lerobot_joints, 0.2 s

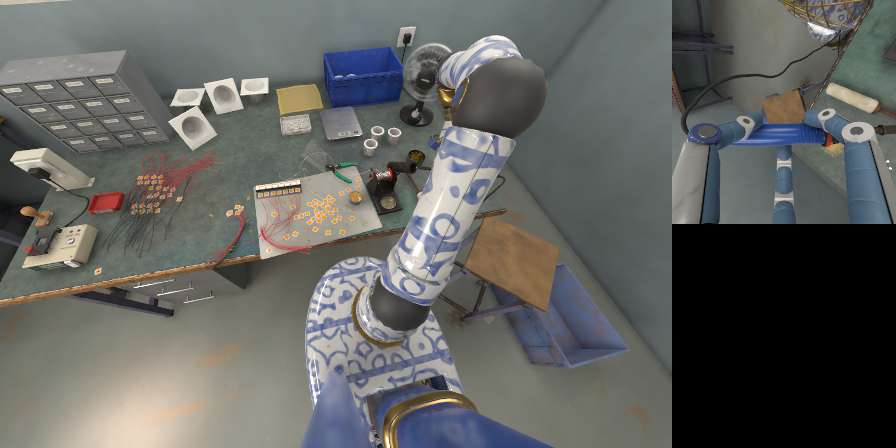R joints 37 29 10 87 -32 89 -10, 360 -310 998, -54 -24 -81, 84 -23 -49, 42, tips 0 -36 147, 33 15 147, -13 8 148. Torso joints 474. Base. Camera 4 136 1480, 48 -11 -87, -22 -98 0
{"j1.pos": 37.0, "j2.pos": 29.2, "j3.pos": 9.9, "j4.pos": 87.2, "j5.pos": -32.0, "j6.pos": 89.2, "j7.pos": -10.2, "grip.pos": 30, "thumb_x.pos": 0.0, "thumb_y.pos": -35.8, "thumb_z.pos": 147.1, "index_x.pos": 33.0, "index_y.pos": 15.1, "index_z.pos": 147.3, "middle_x.pos": -13.4, "middle_y.pos": 8.0, "middle_z.pos": 147.8, "t1.pos": 473.9, "forward.pos": 0.0, "left.pos": 0.0, "turn_left.pos": 0.0}

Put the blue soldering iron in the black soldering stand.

{"j1.pos": 36.1, "j2.pos": 30.9, "j3.pos": 10.0, "j4.pos": 86.5, "j5.pos": -32.0, "j6.pos": 88.4, "j7.pos": -9.0, "grip.pos": 19, "thumb_x.pos": 0.0, "thumb_y.pos": -33.7, "thumb_z.pos": 146.6, "index_x.pos": 29.2, "index_y.pos": 17.6, "index_z.pos": 146.5, "middle_x.pos": -2.0, "middle_y.pos": 1.2, "middle_z.pos": 141.6, "t1.pos": 474.0, "forward.pos": 0.1, "left.pos": 0.1, "turn_left.pos": 0.0}
